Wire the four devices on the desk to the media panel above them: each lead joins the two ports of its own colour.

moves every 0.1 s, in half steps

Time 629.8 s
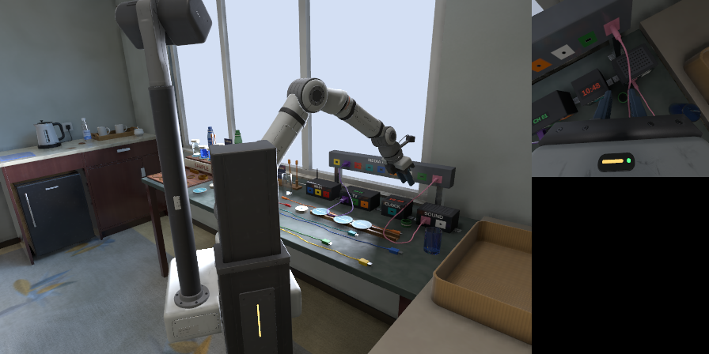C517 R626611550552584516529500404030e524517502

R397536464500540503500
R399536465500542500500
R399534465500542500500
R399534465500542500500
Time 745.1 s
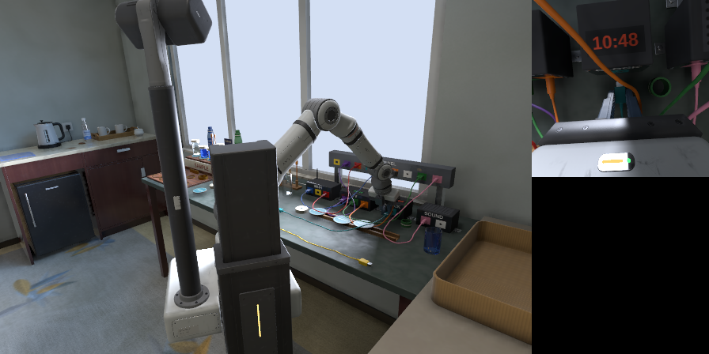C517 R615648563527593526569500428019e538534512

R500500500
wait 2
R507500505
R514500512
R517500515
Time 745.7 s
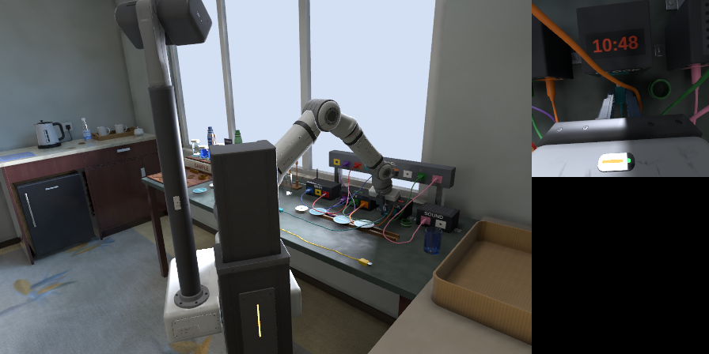C517 R616648564527593526569500428019e538535513

R516500513
R513500513
R514500514
R514500514502500499500
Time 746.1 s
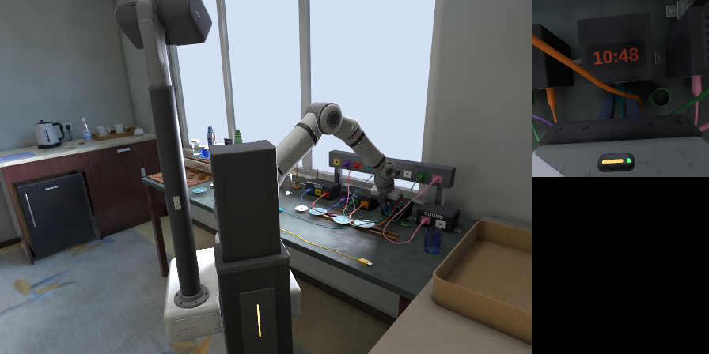C517 R619648567526593525569500428019e540537514

R517500515
R518500516502500496500
R518500516
R518500516503500495500
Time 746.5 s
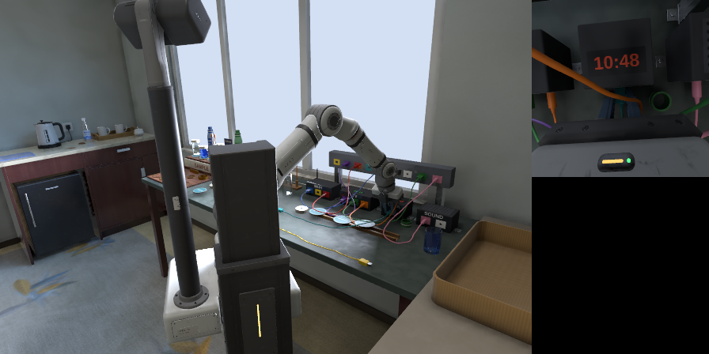C517 R620648568526593525569500428019e541539515

hold
hold
R508500507
R500500500505500496510
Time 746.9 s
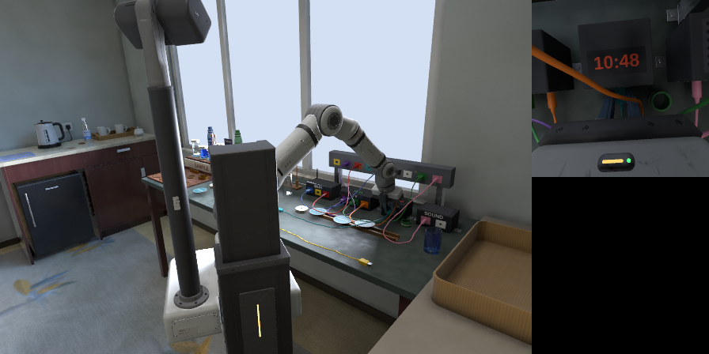C517 R620648568527593526569500428019e540539514

R498500497
hold
hold
R499496498
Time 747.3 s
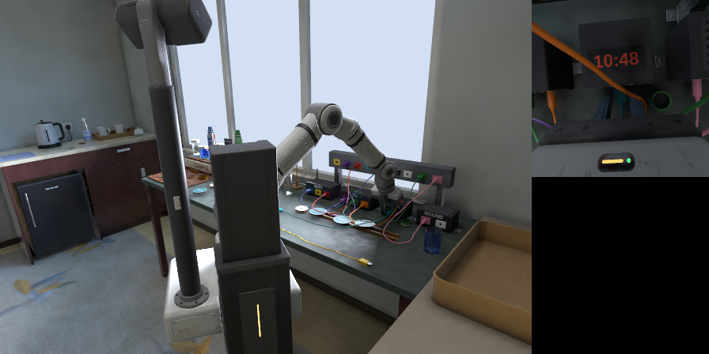C517 R620648567528592527569500428029e540537514

R492474493
R480448490
R452432494
R426430503
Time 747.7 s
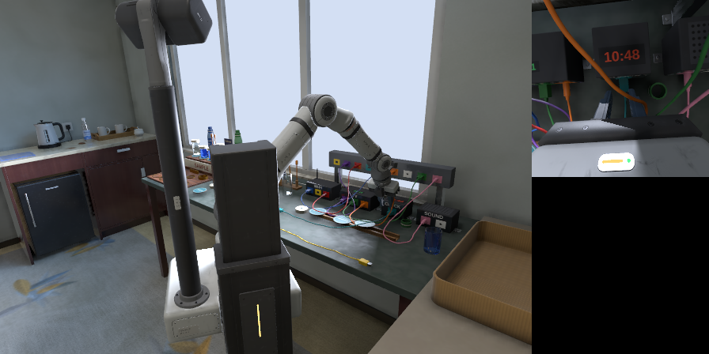C517 R613638566528592527569500428029e535530511

R415424511500488500500
R417418514500476500500
R418422519498466501500
R416434526498462501500
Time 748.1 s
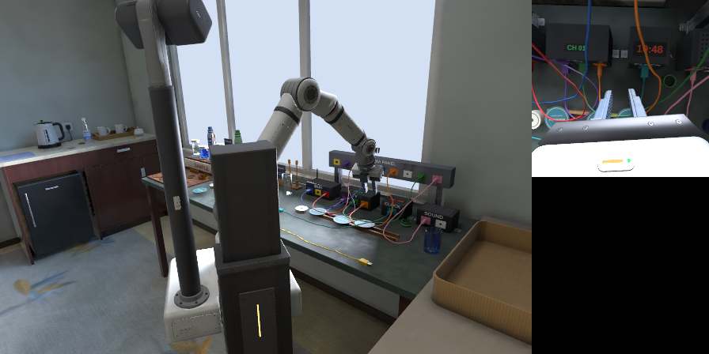C517 R596622569523592531581500441029e521517507

R414460530498460501500
R412484531500460500500
R415504531500460500500
R420512530498460501500
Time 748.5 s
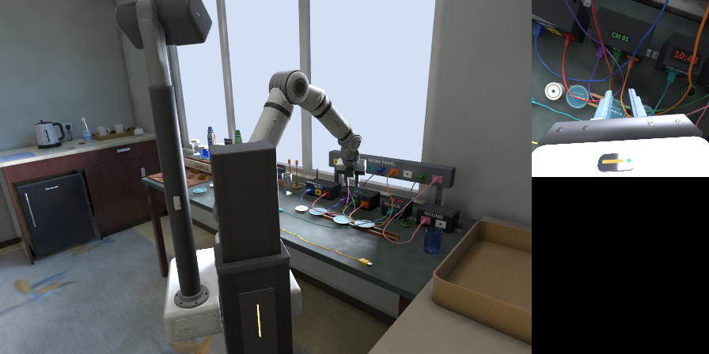C517 R579620576514592536594499466029e513512506

R422516531498458501500
R424518529500458503500
R425516528501460502500
R426516525500460500500
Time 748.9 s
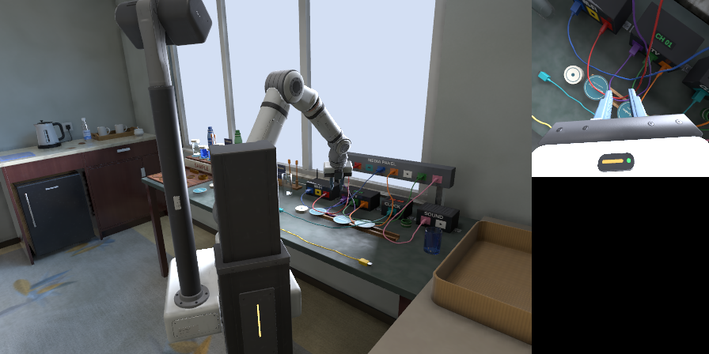C517 R564623582503592538600500494029e510511509

R427514527500460500500
R425516528498460501500
R427516527498460501500
R424516527500460500500
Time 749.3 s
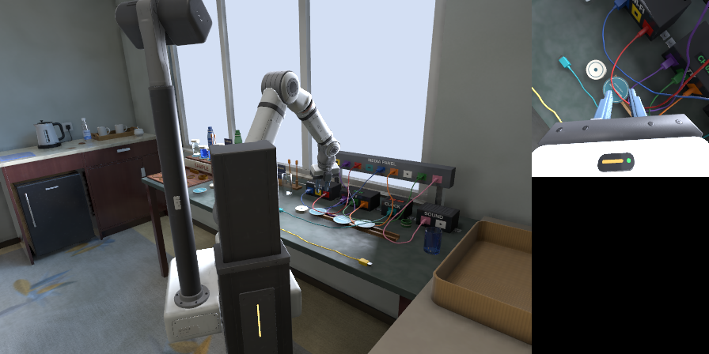C517 R549626588492593536598500522029e507512513

R423516528500460500500
R421518529500460500500
R417518530500460500500
R412518531501460502500
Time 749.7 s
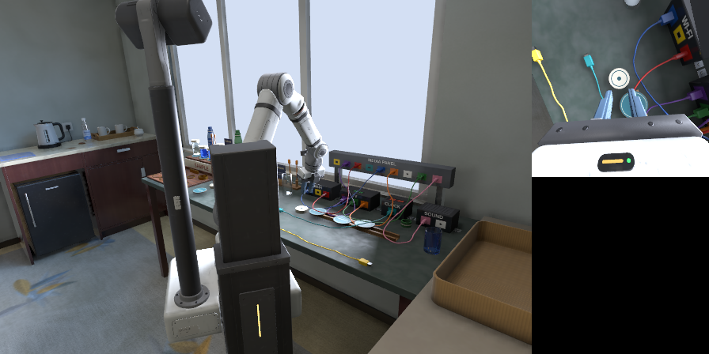C517 R532630594482593533588500548029e503513518

R406520533500460503500
R403526536498462501500
R409532533500466500500
R421538529500474500500
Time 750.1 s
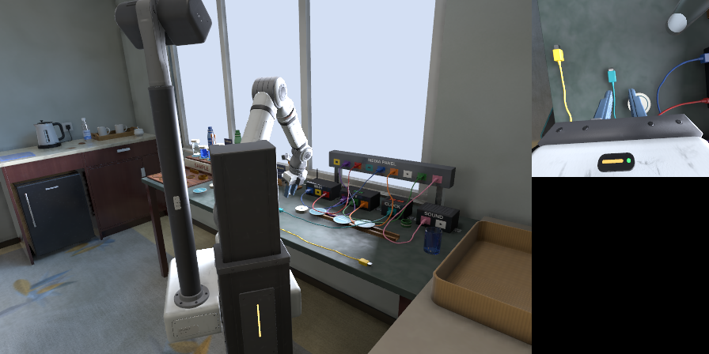C517 R514636601474593527573500569029e498515525

R442540520500484500500
R458536515
R478520507
R492506503501500502500
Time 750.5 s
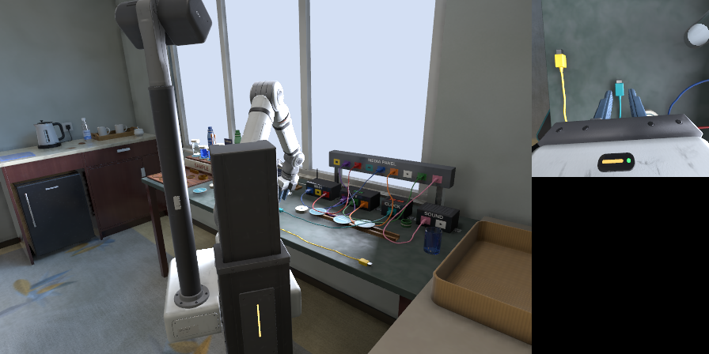C517 R506641604473593525569500572029e496519531

hold
R502500499
hold
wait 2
R496520501500504500500
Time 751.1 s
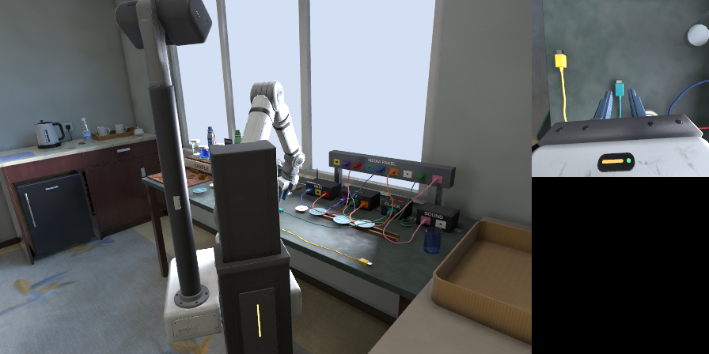C517 R506642603473593526569500572029e496519531

R491538502500508500500
R491550502500508500500
R494546502
R497540500500502500500
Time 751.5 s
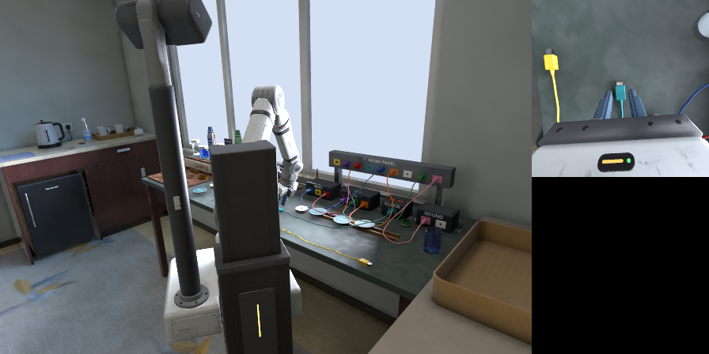C517 R505650604474593527572500569029e497523535

R500528500
R500514500
hold
R500500500
R500500500500500500481
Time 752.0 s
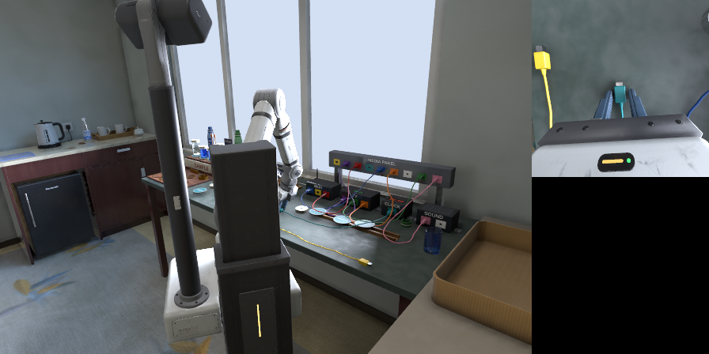C517 R505654604474593527573500569029e498525537

hold
hold
hold
hold
hold
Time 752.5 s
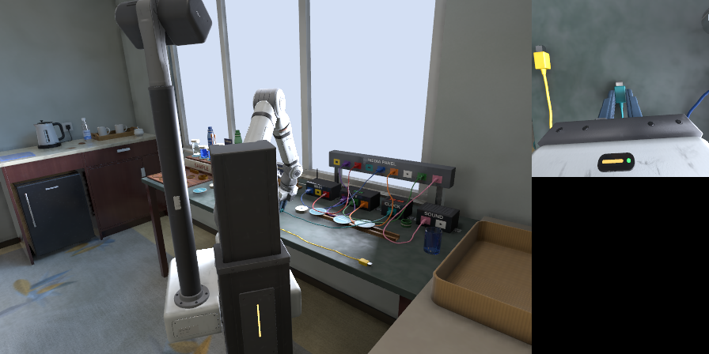C517 R505654604474593527573500569019e498525537

R504472499500504500500
R508440501500510500500
R516408500500518500500
R523394500500526500500
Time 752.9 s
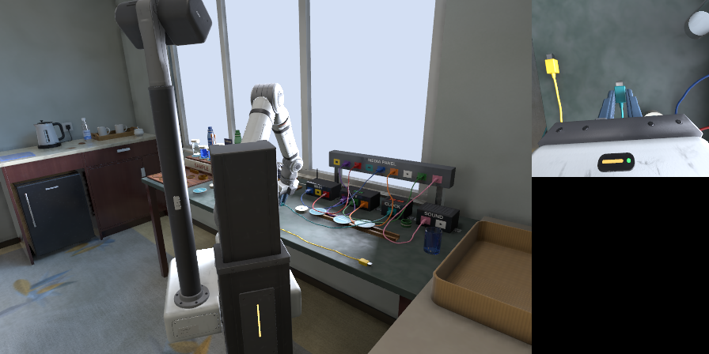C517 R506644604476593529577500564019e496519531

R530386502500532500500
R530384502500532500500
R528384503500532500500
R530384502500532500500
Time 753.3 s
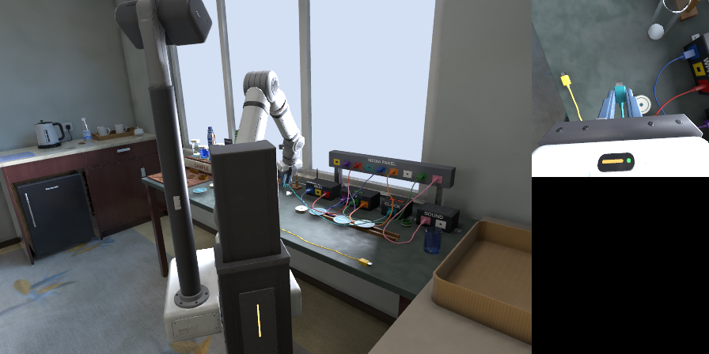C517 R512621604483593533589500545019e491509518

R530384502500532500500
R531384504500532500500
R531386504500532500500
R538392503500534500500
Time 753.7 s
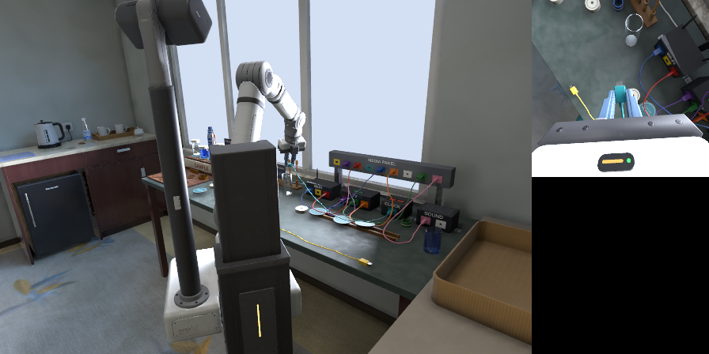C517 R518597605491593537597500524019e487503508

R564420503500534500500
R593452505500534500500
R616482508498534501500
R621494509500534500500
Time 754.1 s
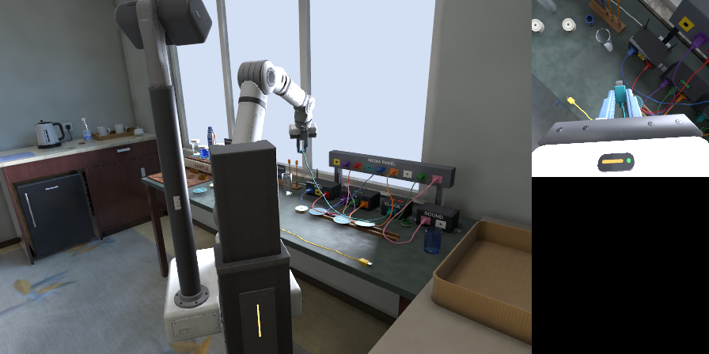C517 R535585606499593537600501500019e491504507

R621500509500534500500
R620500507500534497500
R621502509499532498500
R621500509502532499500
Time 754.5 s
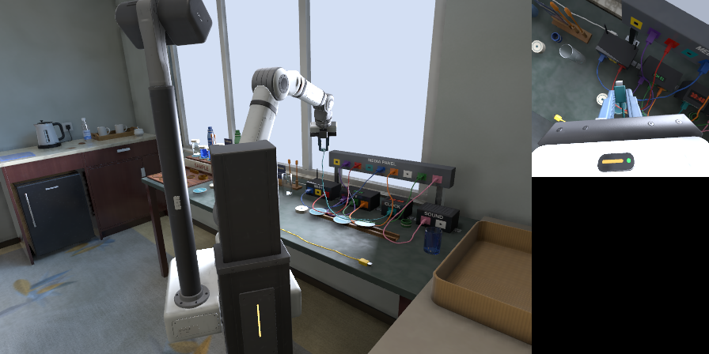C517 R560585607508593536597500477019e501510513

R623500507502534499500
R622502506502534499500
R617510507499534498500
R610524507499534498500
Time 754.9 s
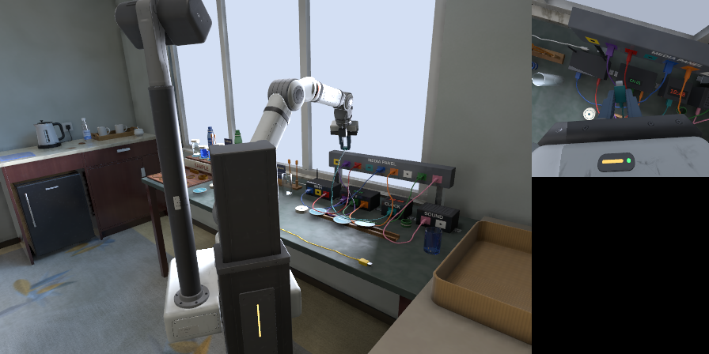C517 R585586608516593533589500455019e513519520

R588556505500534500500
R562586505502532499500
R542598502502530499500
R530590502502526499500
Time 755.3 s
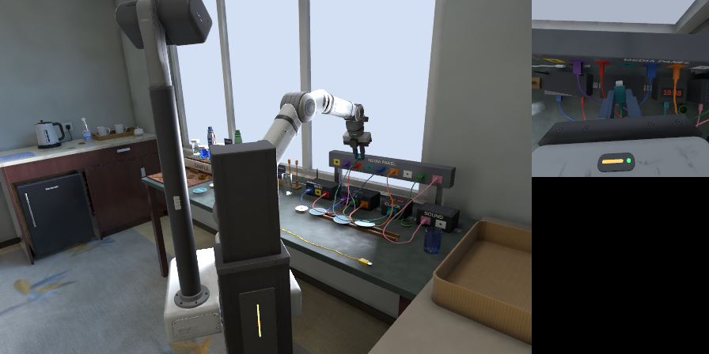C517 R599601609524593529577500436019e522529526

R520572500500520500500
R513558500500514500500
R504532502
R500512500
